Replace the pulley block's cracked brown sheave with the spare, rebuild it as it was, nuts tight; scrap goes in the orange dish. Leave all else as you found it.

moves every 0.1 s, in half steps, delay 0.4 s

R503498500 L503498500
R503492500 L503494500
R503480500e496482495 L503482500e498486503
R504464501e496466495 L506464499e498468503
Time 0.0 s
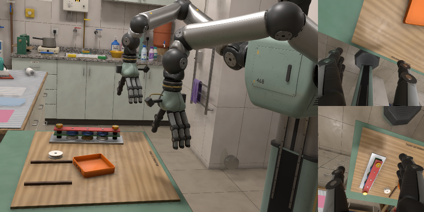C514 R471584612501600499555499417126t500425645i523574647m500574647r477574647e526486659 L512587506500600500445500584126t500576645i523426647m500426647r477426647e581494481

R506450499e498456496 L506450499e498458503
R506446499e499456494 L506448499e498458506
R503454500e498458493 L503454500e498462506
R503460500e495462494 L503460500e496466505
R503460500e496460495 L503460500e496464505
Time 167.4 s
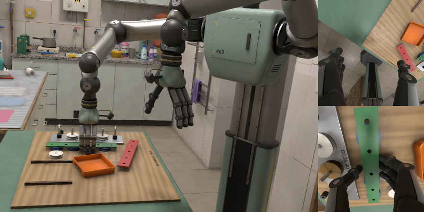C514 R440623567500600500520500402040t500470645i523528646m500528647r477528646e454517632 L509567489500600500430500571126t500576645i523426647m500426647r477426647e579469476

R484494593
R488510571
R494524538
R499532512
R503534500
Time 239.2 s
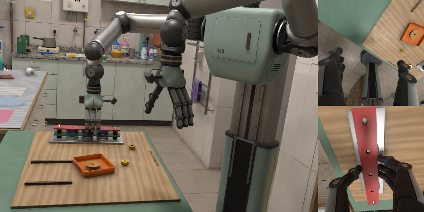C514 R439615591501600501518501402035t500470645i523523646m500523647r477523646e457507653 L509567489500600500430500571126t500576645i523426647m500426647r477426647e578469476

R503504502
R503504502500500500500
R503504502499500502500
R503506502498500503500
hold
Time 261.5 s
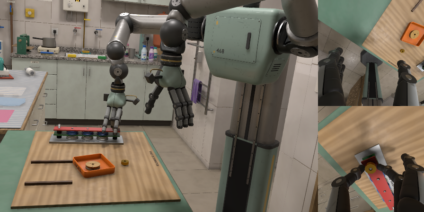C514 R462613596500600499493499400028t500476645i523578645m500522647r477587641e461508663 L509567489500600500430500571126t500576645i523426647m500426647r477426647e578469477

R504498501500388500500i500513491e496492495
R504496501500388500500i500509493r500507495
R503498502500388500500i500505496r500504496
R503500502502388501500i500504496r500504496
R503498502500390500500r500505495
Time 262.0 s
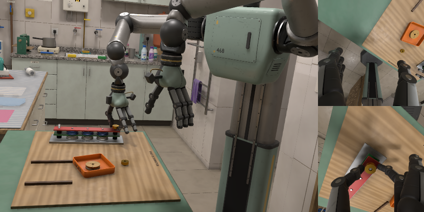C514 R463613596500600500582500443030t500475645i523594636m500523647r477593638e461508663 L509567489500600500430500571126t500576645i523426647m500426647r477426647e578468477

R504498501500388500500e496494495
R502498501499388502500i500502498r500503498
R500496500499388502500
R503496500500388500500
R503498500502388501500e495496494
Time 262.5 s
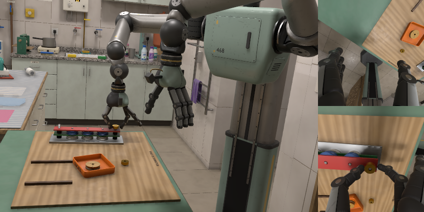C514 R463613597500600500590500543030t500475645i523601631m500523647r477600631e461507663 L509567489500600500430500571126t500576645i523426647m500426647r477426647e578468476

R502498501502390501500
R500498500500390500500
R503498500500390500500e495492494
R503498500500390500500
R501498498500388500500
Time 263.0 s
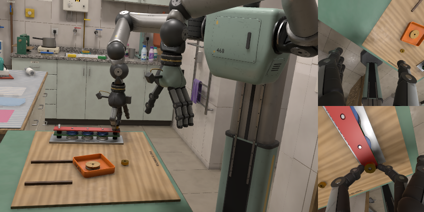C514 R463612597500600500508500600031t500475645i523602629m500523647r477603629e461506662 L509567489500600500430500571126t500576645i523426647m500426647r477426647e578468477

R503498500500388500500
R503498500499396502500
R503498500499434502500
R503498500500476500500
hold
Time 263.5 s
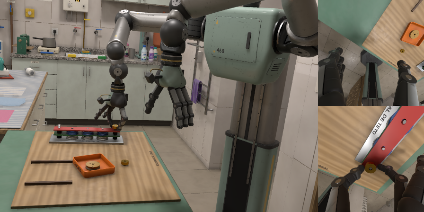C514 R462613597500600500418500558031t500475645i523602629m500523647r477603629e461505662 L509567489500600500430500571126t500576645i523426647m500426647r477426647e578468477

hold
R502498501500504500500t500502500m500498500e496496495
R503498502500514500500t500505500m500495500e498494493
R504498501500554500500t500505500
R504498501500596500500t500505500m500495500
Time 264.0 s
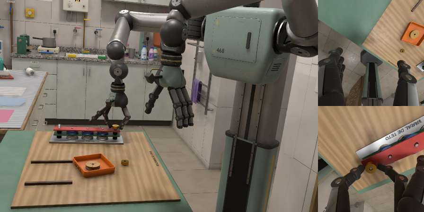C514 R462613596500600500402500521031t500475645i523602629m500523647r477603629e461505662 L509567489500600500430500571126t500576645i523426647m500426647r477426647e578468477

R502498501500616500500t500501500m500498500
R503498502500620500500t500504499i500499501m500493498
R504498501500622500500t500508497i500496503m500487495r500497503e496498495
R503498500500620500500t500512495i500494505m500483493r500493506
R503498500502618501500i500494505r500492506
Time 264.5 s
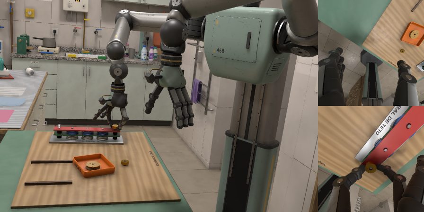C514 R463613597500600500424500565024t500478645i523602629m500520647r477603629e461505662 L509567489500600500430500571126t500576645i523426647m500426647r477426647e578468476

R502498501502620501500t500512496i500494505r500493506
R502498501500620500500i500493505r500494505
R503498502500620500500i500493504r500493504e498502499
R503498502500620500500i500493504
R503498502500620500500i500493504r500497502
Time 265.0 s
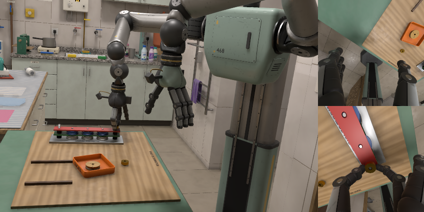C514 R463613597500600500526500596022t500479645i523596634m500518646r477596635e461506662 L509567489500600500430500571126t500576645i523426647m500426647r477426647e578468477

R503498502500620500500i500494504e498502496
R503498502500622500500i500494503
R503496502500620500500i500494503
R505496504501620498500i500494503
R505498504501620498500e496498492
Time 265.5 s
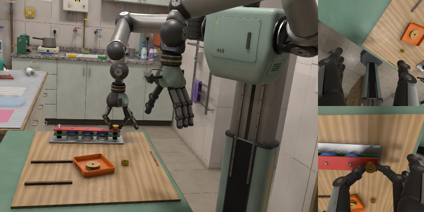C514 R463613596500600499598500519021t500479645i523587640m500518646r477585642e461507663 L509567489500600500430500571126t500576645i523426647m500426647r477426647e578468477

R505498504500620500500
R506496502500618500500
R506496502500618500500
R504498501500620500500
R504498501500620500500e496498495
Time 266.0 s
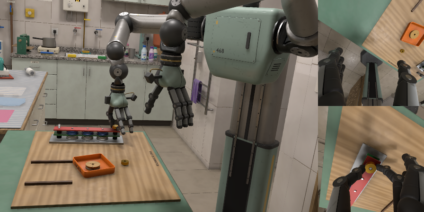C514 R462613596500600500559500419021t500479645i523579644m500518646r477586642e461507662 L509566489500600500430500571126t500576645i523426647m500426647r477426647e578468477

R504496501498620499500
R504496501498620499500
R504498501500618500500
R504496501500612500500
R504496501500570500500
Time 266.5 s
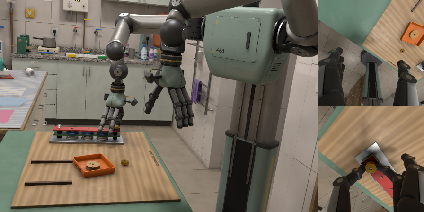C514 R462613596499600500453500412021t500479645i523578645m500518646r477587642e461508663 L509567489500600500430500571126t500576645i523426647m500426647r477426647e578468476

hold
R504496498500504500500
hold
hold
R504496498500498500500t500509497m500487496r500502499
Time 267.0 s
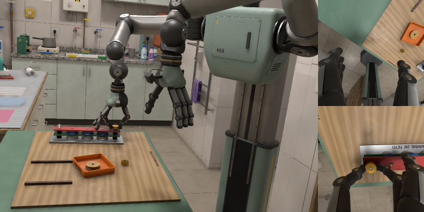C514 R462613597500600500402500478021t500479645i523578645m500518646r477587642e462509664 L509567489500600500430500571126t500576645i523426647m500426647r477426647e578468476

R504496498500488500500t500503499m500496499r500501500
R504496498500452500500t500499500m500501500e496494492
R504498498500412500500
R503498500500392500500t500499500m500501500
R502498501500390500500t500499500
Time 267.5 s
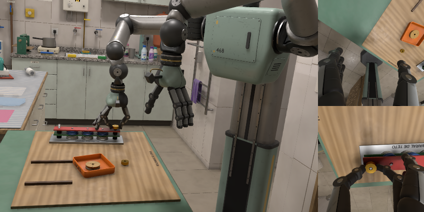C514 R462613597500600500403500477021t500479645i523578645m500519647r477587641e462509663 L509567489500600500430500571126t500576645i523426647m500426647r477426647e578468476

R502498501500390500500t500497500i500502499m500503500e496494495
R504498501500390500500r500502499
R506498499499390502500i500506497r500504497
R504498501499388502500i500512493r500510493
R504498501502388501500i500514492r500510492e494492491
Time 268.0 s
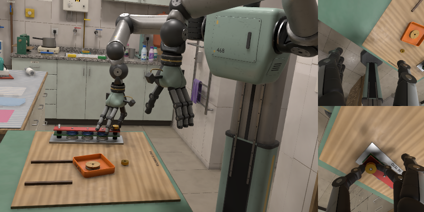C514 R462613596500600500453500411026t500477645i523578645m500521647r477586642e461509663 L509567489500600500430500571126t500576645i523426647m500426647r477426647e578468476

R504498501502390501500i500513492r500512491
R503498500500388500500i500510493
R503498502500388500500i500509493r500508493
R502498501500388500500r500504496
R502498501500390500500i500505496r500503497
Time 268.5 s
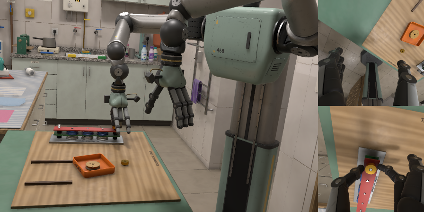C514 R463613596500600500553500415031t500475645i523591638m500524647r477595636e461508663 L509566489500600500430500571126t500576645i523426647m500426647r477426647e578468476

R504498501500390500500r500504497e496494492
R504498501502388501500r500503498
R503496500499388502500r500504496
R503498502500388500500r500501499
R503498502500388500500r500502498e496492495
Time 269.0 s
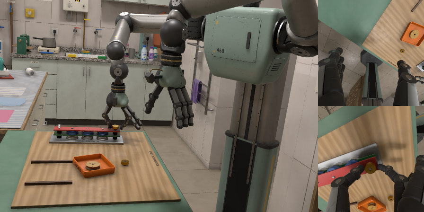C514 R463613597500600500600500502031t500475645i523602630m500524647r477599633e461507663 L509567489500600500430500571126t500576645i523426647m500426647r477426647e578468477

R502498501500388500500
R500498500499388502500
R503498500499388502500
R503498500500388500500
R502498501502390501500e494494491
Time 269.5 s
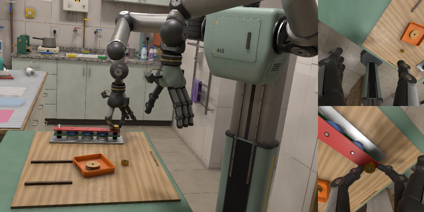C514 R463613597500600500548500588031t500474645i523602629m500524647r477600631e461506662 L509566489500600500430500571126t500576645i523426647m500426647r477426647e578468477

R501498498500390500500
R501498498500390500500
R503498500499390502500
R503498500499396502500e496494495
R503498500500434500500
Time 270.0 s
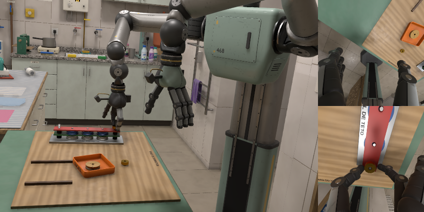C514 R462613597500600500448500586031t500474645i523602629m500524647r477601631e461505662 L509567489500600500430500571126t500576645i523426647m500426647r477426647e578468477

R503496500500476500500
hold
hold
R503498500500504500500t500502500m500498500r500502498
R502498501500514500500t500505500m500494500
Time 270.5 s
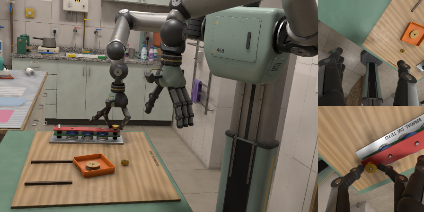C514 R462613597500600500402500522031t500474645i523602629m500524647r477601631e461504662 L509566489500600500430500571126t500576645i523426647m500426647r477426647e578468477

R502498501500554500500t500505500
R503498500500596500500t500505500m500494500
R504500501500616500500t500501500m500494500
R503498502502618501500t500504499i500499501m500493498r500502498e496502495
R504498501500620500500t500508497i500494505m500487495r500499501
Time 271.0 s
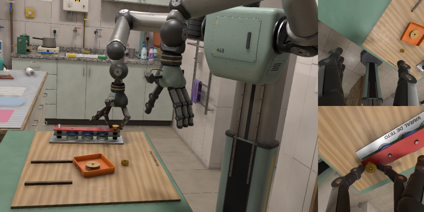C514 R462613597500600500405500531026t500477645i523602629m500521647r477600631e461504662 L509567489500600500430500571126t500576645i523426647m500426647r477426647e578468476

R503500500500620500500t500512496m500483493r500496503
R504498501500620500500i500494505m500484493r500493505e496500495
R504498501500620500500t500513496i500494505m500484494r500493505
R503498500500618500500i500494505r500493505
R503498500500620500500i500493505r500493504
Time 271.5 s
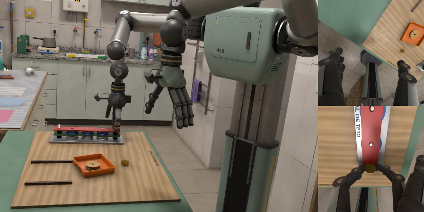C514 R462613597500600500482500598022t500478645i523600631m500518647r477599632e461506662 L509567489500600500430500571126t500576645i523426647m500426647r477426647e578468477

R503498500500620500500t500512496i500494504r500493504e497500498
R504498501500620500500m500483493r500493504
R504498501500620500500i500496502r500493504
R503498500500622500500i500496502r500493504
R503498500500620500500i500496502e496500495
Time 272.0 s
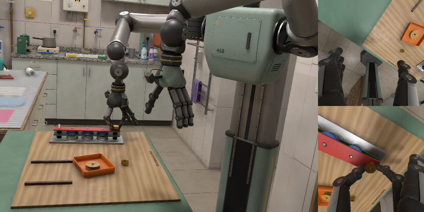C514 R463613596500600500580500559021t500479645i523591639m500517647r477588640e461507663 L509567489500600500430500571126t500576645i523426647m500426647r477426647e578468477

R503498500500620500500i500495503
R503498500500620500500
R503498502500620500500
R503498502500620500500e498500496
R503498500500620500500
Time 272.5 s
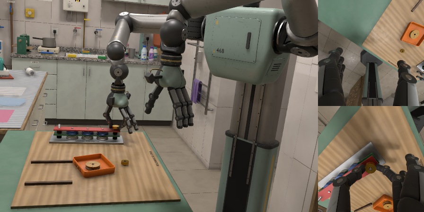C514 R463613596500600500588500453021t500479645i523585642m500517647r477580645e461507662 L509567489500600500430500571126t500576645i523426647m500426647r477426647e578468477

R503498500500620500500
R503498500500620500500
R504498501500620500500e498502499
R503498500499620502500
R503498500499618502500
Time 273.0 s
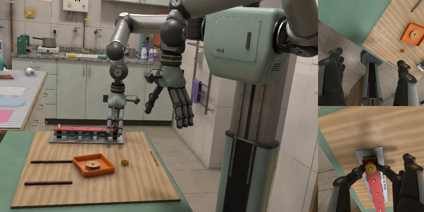C514 R462613596500600500497500400021t500479645i523581644m500518647r477579645e461508662 L509567489500600500430500571126t500576645i523426647m500426647r477426647e578468476

R503498500500612500500e498502496
R503498500500570500500
R503498500500526500500
hold
hold
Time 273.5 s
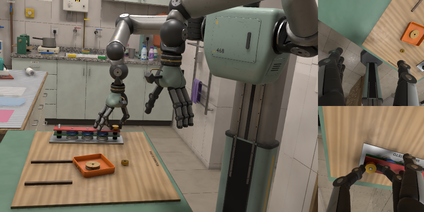C514 R462613596500600500409500459021t500479645i523581644m500518647r477579645e462509663 L509567489500600500430500571126t500576645i523426647m500426647r477426647e578468477

R503498500500498500500t500509497m500487495
R503498500500488500500t500503499m500495499
R503498500500452500500t500499500m500501500
R504498498500412500500
R504498498500392500500t500499500m500501500e496496495
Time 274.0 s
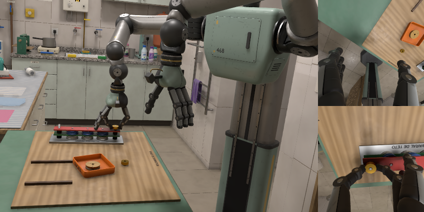C514 R462613596500600500402500479021t500479645i523581644m500518647r477579645e461509663 L509567489500600500430500571126t500576645i523426647m500426647r477426647e578468476

R503500500500388500500t500499500m500501500
R503500500500388500500t500497500m500503500
R504498501500388500500t500496500m500504500e496492495
R504498501500390500500
R503498500500388500500t500499500m500503500
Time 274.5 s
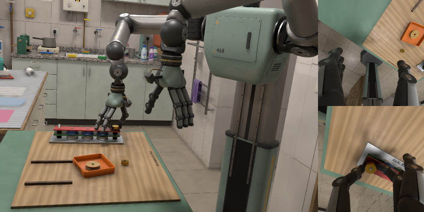C514 R462613596500600500436500423025t500477645i523581644m500520647r477579645e461509663 L509567489500600500430500571126t500576645i523426647m500426647r477426647e578468476

R504500501500388500500i500510494r500511494
R504498501499390502500t500501500i500512493r500516490
R504498501499390502500i500512492m500499500r500517489e498494493
R503498502502390501500i500510493m500499500r500512492
R502496501502388501500t500502499i500505496r500508494
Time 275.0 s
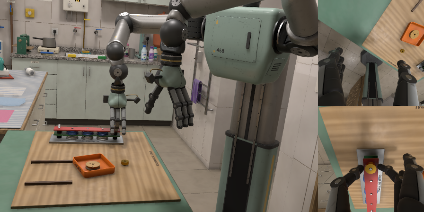C514 R463613596500600500534500406033t500473645i523581644m500524647r477579645e461508662 L509567489500600500430500571126t500576645i523426647m500426647r477426647e578468477

R499496494500386500500t500504499m500497499
R499496484497388500500t500506498i500504497
R501496483497388500500t500506499i500504496e496494489
R503496482497386500500t500504499e496492495
R505494484497384500500i500502498m500501500e497492498
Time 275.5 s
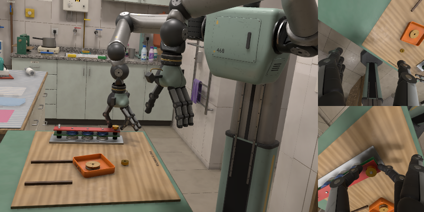C514 R463613599500600501598500481035t500471646i523596635m500524647r477599633e461507663 L509566490500600500430500572126t500576645i523426647m500426647r477426647e578468477

R507496488498384499500i500502498
R504498498500386500500t500498501i500502498r500501499
R503498502500390500500t500497501
R509498502500388497500i500502498
R516500502501386498500t500499500r500501499e495494494
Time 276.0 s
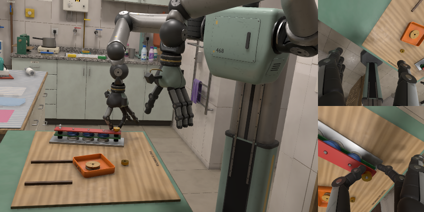C514 R462613597499600500565500576027t500478644i523597634m500523647r477600631e461506662 L509567489500600500430500571126t500576645i523426647m500426647r477426647e578469476

R525500504501384498500i500504497e499494492
R528500509504382498500t500503499i500505496e496496495
R523500513504384498500e496498495
R516502512503384500500i500504497e498498496
R510502513501394498500t500503500i500504497e498498496
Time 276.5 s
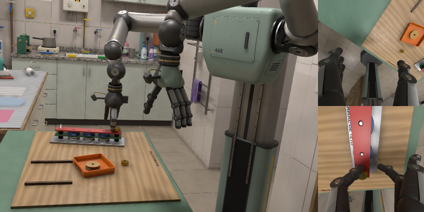C514 R459613595499600499469501595034t500472645i523594636m500524647r477601630e461505662 L508567489500600500430500571126t500576645i523426647m500426647r477426647e578468476

R506500512501434498500t500503500i500504496
Rm500499500
R503502510503494500500i500503497
Rt500506499i500502498
Ri500502498
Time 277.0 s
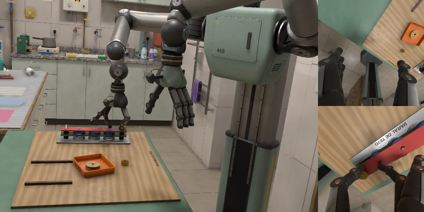C514 R462612595500600499404500527035t500472646i523599632m500525646r477601630e461504661 L509566489500600500430500571126t500576645i523426647m500426647r477426647e579468476

Ri500505496r500501499
R503502512500502500500t500507499m500496500
R503502512500512500500
R503502512501548498500t500507499m500496500
R501502511501586498500t500507499m500496500
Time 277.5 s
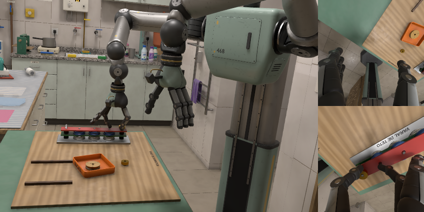C514 R462613595500600499402500522034t500472646i523597634m500524646r477601630e460504661 L509567489500600500430500571126t500576645i523426647m500426647r477426647e578468477

R501500508502604501500t500507499m500496500
R502500504502610501500t500506499m500496500
R503498500500608500500t500505500m500496501e496500495
R504498498500608500500t500505500m500496500
R504498498500606500500t500504500m500495500
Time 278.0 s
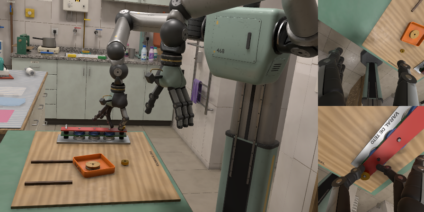C514 R462613597500600499422500562024t500477645i523602630m500519646r477602629e461505662 L509567489500600500430500571126t500576645i523426647m500426647r477426647e578468477

R504500501500608500500t500505500m500495500
R504500501500608500500t500505500m500495500e498502496
R504498501500606500500m500495500
R503500500500608500500t500504500m500495500
R505500496500608500500t500505500m500494500
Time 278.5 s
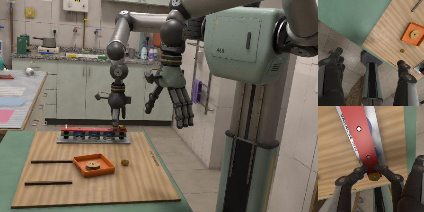C514 R462613597500600500510500599011t500484645i523602630m500513647r477602629e461506662 L509567489500600500430500571126t500576645i523426647m500426647r477426647e578468477

R509498492500608500500m500496500e496500492 Le498502503
R512500491499602502500t500504500e495498494
R512500494500578500500t500506497i500501499m500496498
R510502497500550500500t500518492i500498501m500481489r500496504
R509504502500538500500t500528484i500495504m500468477r500494505
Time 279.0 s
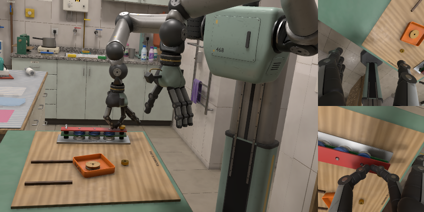C514 R462613598500600500589500545000t500489645i523602630m500503645r477602629e461507663 L509567490500600500430500572126t500576645i523426647m500426647r477426647e578468476

R508502503500536500500t500530482i500493506m500465472r500494505
R505502504500536500500t500528482i500494504r500494505
R506502502500540500500t500523487i500492505m500473480r500494505
R504502501500564500500t500516491i500493505m500481487r500493505
R506500499500588500500t500509494i500493504m500490493r500493505
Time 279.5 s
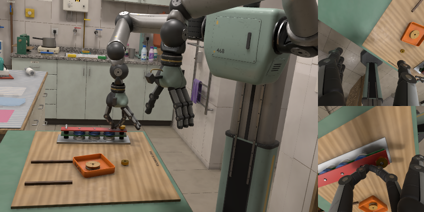C514 R462613596500600500599500487000t500490645i523596635m500501645r477599633e461507662 L509567489500600500430500571126t500576645i523426647m500426647r477426647e578468477

R503500500500582500500t500502498i500493504m500499499r500493504e496496495
R503498500500564500500t500500499i500498501m500501500r500494504
R503498500500554500500t500500499r500499501
R503498500500554500500t500500499i500503498r500501499
R502498501500554500500i500504497r500506496
